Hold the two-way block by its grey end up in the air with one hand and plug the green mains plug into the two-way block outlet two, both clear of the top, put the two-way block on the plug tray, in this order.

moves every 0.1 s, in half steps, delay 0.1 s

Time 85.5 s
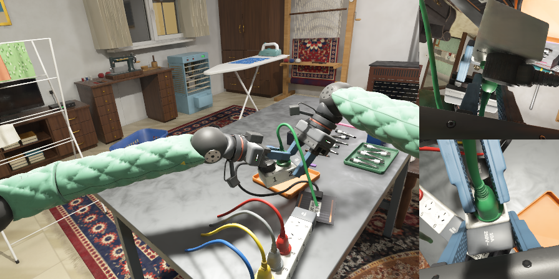C524 R546596406444582487477499597054e596556287 L544584407590533527469508595023e371579360

hold
hold
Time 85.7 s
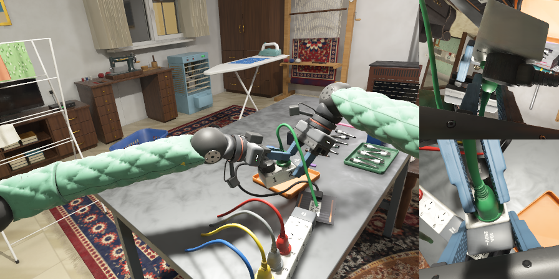C524 R546597406444582487477500597054e596556287 L543585407591533527469508595023e371580360

L502498498500500500522
hold
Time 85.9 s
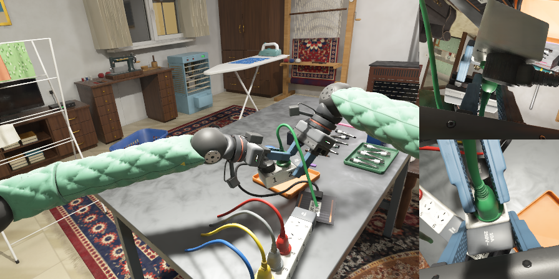C524 R546597406444582488478499597054e596556287 L543585407591533527469508595023e371580360

hold
hold
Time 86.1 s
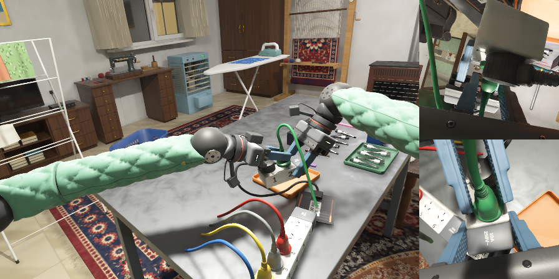C524 R546597406444582488477499597054e596557287 L544585407591533527469508595045e372580360

hold
L477490491
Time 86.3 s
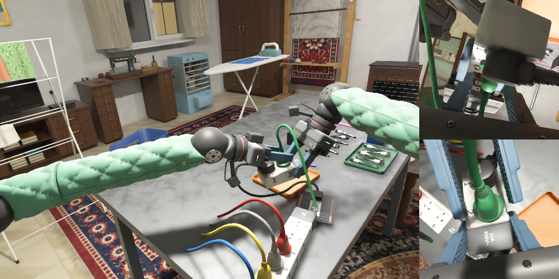C524 R546597405444582488477499597054e596557287 L544585407591533527469508595045e372580360

L447474483
R510500506498496502500 L424462482
